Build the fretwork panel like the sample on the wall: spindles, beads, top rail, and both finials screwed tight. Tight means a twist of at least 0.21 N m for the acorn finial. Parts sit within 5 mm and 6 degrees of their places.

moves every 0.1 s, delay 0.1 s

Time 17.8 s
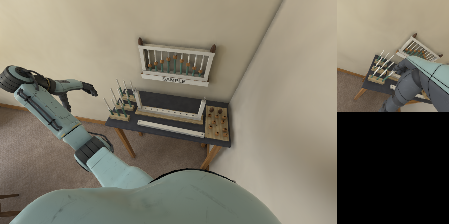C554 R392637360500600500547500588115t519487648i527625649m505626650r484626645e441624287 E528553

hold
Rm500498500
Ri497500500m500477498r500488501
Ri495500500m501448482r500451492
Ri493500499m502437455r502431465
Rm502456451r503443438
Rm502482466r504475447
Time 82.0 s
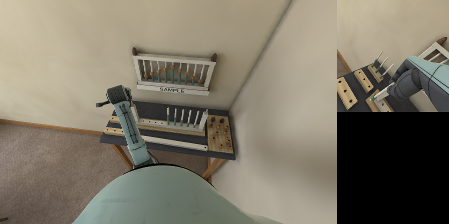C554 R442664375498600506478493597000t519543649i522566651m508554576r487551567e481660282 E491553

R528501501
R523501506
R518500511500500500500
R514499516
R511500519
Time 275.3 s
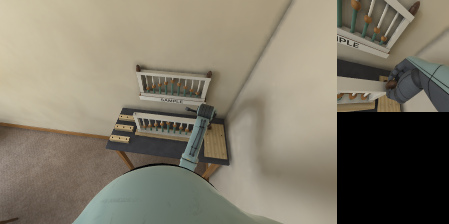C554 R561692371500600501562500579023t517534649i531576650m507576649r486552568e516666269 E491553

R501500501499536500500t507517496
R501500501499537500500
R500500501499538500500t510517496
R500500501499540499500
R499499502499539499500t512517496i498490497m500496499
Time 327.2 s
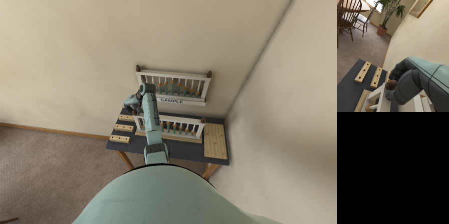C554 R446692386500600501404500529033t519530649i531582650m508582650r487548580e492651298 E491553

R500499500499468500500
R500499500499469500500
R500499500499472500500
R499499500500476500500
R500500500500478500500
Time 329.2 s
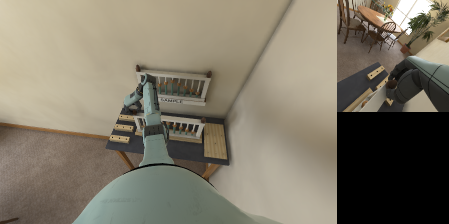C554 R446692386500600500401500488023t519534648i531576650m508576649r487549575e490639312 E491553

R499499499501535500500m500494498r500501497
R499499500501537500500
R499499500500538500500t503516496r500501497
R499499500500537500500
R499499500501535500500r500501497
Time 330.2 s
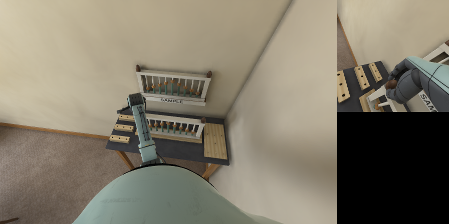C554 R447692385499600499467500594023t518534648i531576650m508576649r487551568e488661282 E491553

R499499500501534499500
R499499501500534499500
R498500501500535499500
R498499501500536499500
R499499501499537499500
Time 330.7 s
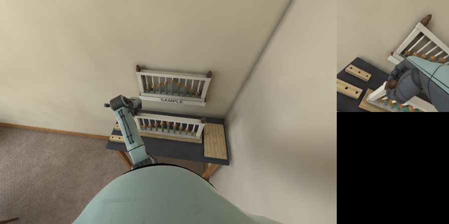C554 R447692386499600500533500595023t518534649i531576650m508576649r487551567e480660281 E491553

R499499501499538499500
R499499501500538499500
R499499501499539499500
R499499501499537499500
R499499501499533499500
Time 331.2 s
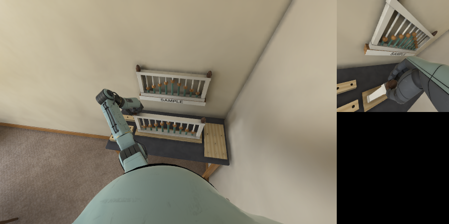C554 R446692386499600501587501549023t518534649i531576650m508576649r487551567e468649293 E491553

R499499501499530499500t505516496i499490497
R500499502499529500500
R500499501499525500500
R500499501499521500500
R500499502499519500500
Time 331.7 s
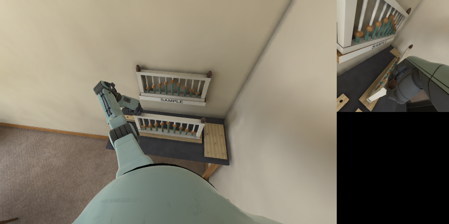C554 R446693386500600501600500497022t518535648i532576650m508576649r487551567e460632307 E491553

R500499501499516500500
R500499501499509500500t506516496
hold
hold
R500499501500498500500t505514496i498491497
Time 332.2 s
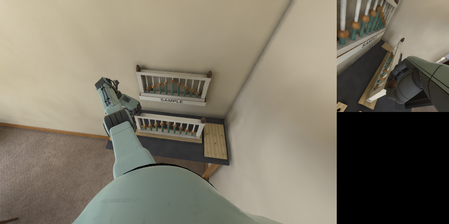C554 R446692386500600500598500478022t519535649i532576650m508576649r487551567e458619315 E491553

R500499501500496500500t502507499i499496499m500497499
R500499501499493500500t499500500i501500500m500501500
R500499502499488500500t499499500i500501500
R500500501500482500500m500501500
R500500500500477500500t501499500i499501500
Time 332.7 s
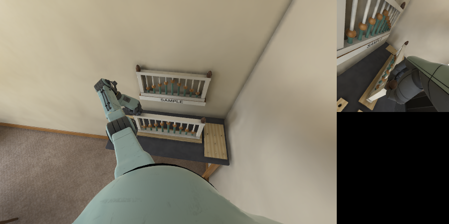C554 R446692386499600500600501492026t518533649i532577650m508579650r487551567e459625311 E491553

R500500499499475499500t501498500i500502500m500501500
R500500499500472499500t500496500i500504500m500503500
R500500499500469500500m500504500
R501500499500468500500t500499500r500500501
R501500500500466500500i500502500m500501500r500498506
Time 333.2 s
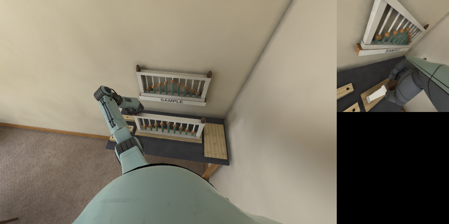C554 R446692386500600500590500544034t519529649i532581650m508582650r487551567e465644297 E491553

R501501500500463500500r500497508
R500501500501461500500i499501500r500498508
R500501500501462500500i499500500r500499506
R501500500500463500500r500500504
R500500500500464501500
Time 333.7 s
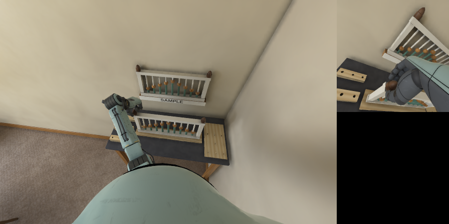C554 R446692386501600500539500592034t519529649i531583650m508583650r487548578e477657284 E491553

R500501500500465501500
R500501500500466501500
R500501500500467501500
R500501500500467501500
R500501500499467501500
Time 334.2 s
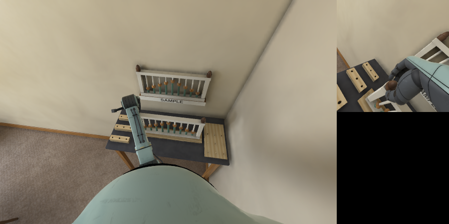C554 R446692386501600501474500596034t519529649i531582650m508583650r487549579e486661280 E491553

R500501501499467501500
R500501501499466501500
R500500500499465500500
R500500500499465500500
R500500500499464501500
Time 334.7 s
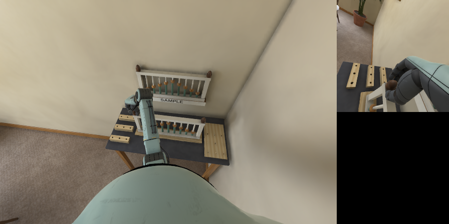C554 R446692386501600501420500560034t519529649i531582650m508583650r487549579e491658288 E491553

R500500500499463501500
R500500500498463500500
R500500500498465500500
R500499500499467500500
R500499500499469500500
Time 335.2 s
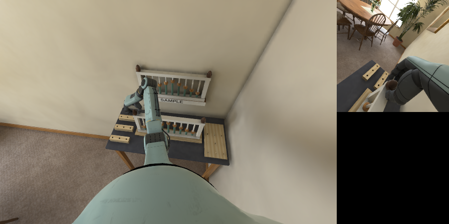C554 R446693386500600500400500496034t519529649i531582650m508583650r487549579e491645306 E491553

R500499500499472500500
R500499500500476500500
R500499500500478500500
R500499500500483500500
R500499500500492500500
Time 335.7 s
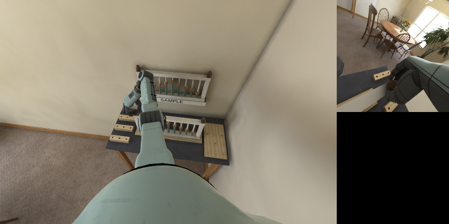C554 R446692386500600500414500449034t519529649i531582650m508583650r487549579e487627321 E491553

hold
hold
R500500500500501500500t501502500i500498500m500498500
R500500500500502500500t501506500i500494500m500495500
Rm500495500
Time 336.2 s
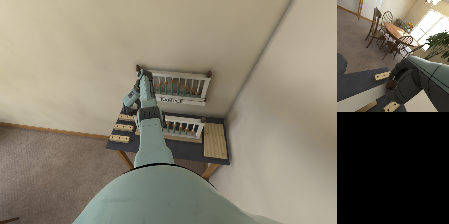C554 R446692386500600500415500447032t519531649i531581650m508582650r487549579e486623323 E491553

R500500500500501500500t500501500i500494500m500495500
R500500500500506500500t500499500i500499500m500495500
R500500500500512500500t500505499i500497499m500499499
R500500500500518500500t501512497i499495498m500498498r500500498
R500500500500523500500t502516496i499493498m500496498r500500496
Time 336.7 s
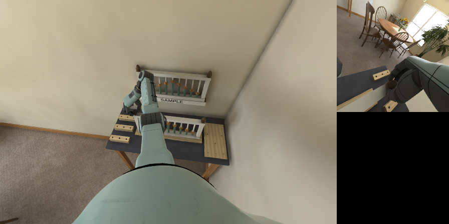C554 R446692386500600500409500459025t519532649i531577650m508576650r487549579e487628320 E491553

R500500499500526500500t502512497i499495499m500497499
R500500499500530500500r500500497
R499500499500533500500t503513497i499493498m500496498r500500497
R499500499501535500500t503514497m500495498r500500497
R499500499501536500500t504516496i499492498m500494498r500501497
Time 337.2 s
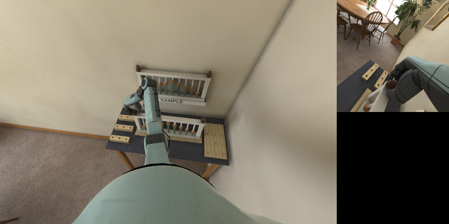C554 R447692386500600499401500514023t518534649i531576650m508576649r487549573e491646305 E491553

R499500499500537500500r500501497
R499500500500537500500r500501497
R499500500501536500500r500501497
R499500499501535499500
R498500499500534499500
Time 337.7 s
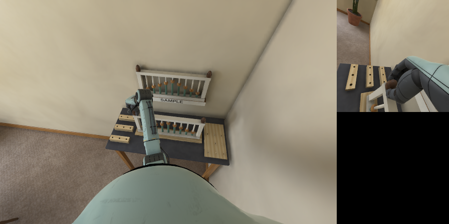C554 R447692386499600500434500575023t518534649i531576650m508576649r487550569e491658288 E491553

R498500500500534499500r500501499
R498500500500534499500
R498500500501534499500
R498500500501534499500
R498500501500534499500
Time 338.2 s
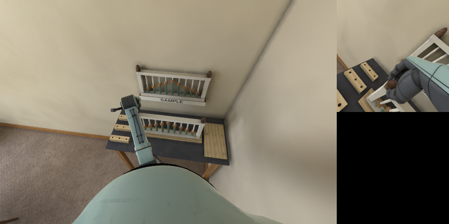C554 R447693386499600500493500600023t518534649i531576650m508576649r487551567e486661280 E491553

R498500501499534499500t505516496
R498500501499536499500
R498500501500537499500
R498499501500538499500
R498499501499538499500
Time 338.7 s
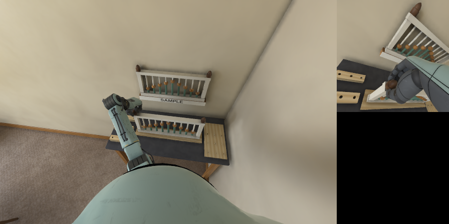C554 R447693386499600501558500582023t519534649i531576650m508576649r487551567e476657285 E491553

R498500502499539499500
R498499502499537499500
R499499502499533499500t506516496i498492497m499495498
R499500502499530499500
R499499502499528500500
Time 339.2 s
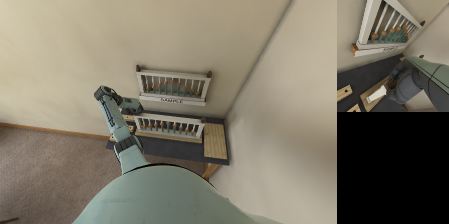C554 R447693386500600501597500526023t518534649i531576650m508575649r487551567e464643299 E491553

R500499502499525500500
R500499502499521500500
R500499502499518500500
R500499501499516500500
R500499501499509500500
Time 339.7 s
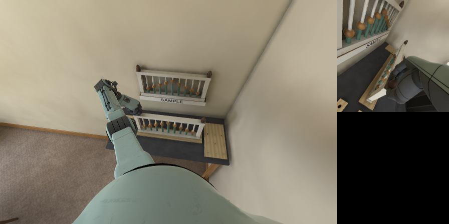C554 R446693386500600501599500484023t519535648i531577650m507576649r487551567e459625312 E491553

hold
hold
Rt504511498i499493499m500497499
R500499502499497500500t501503500i500498500m500499500
R500499502499492500500t500499500i500500499m500501500
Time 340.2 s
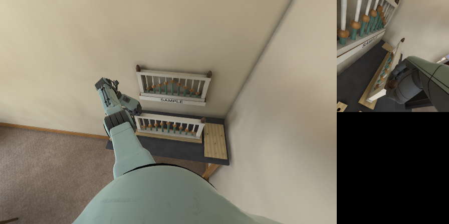C554 R446693386500600500598500479023t519534649i531577650m507576649r487551567e458620315 E491553

R500499501500488500500i500500499
R500499501500482500500t500499500i500501500
R500500500500477500500m500500499
R500500499500475500500t500497499i500503500m500502499
R500500499500472500500m500503499
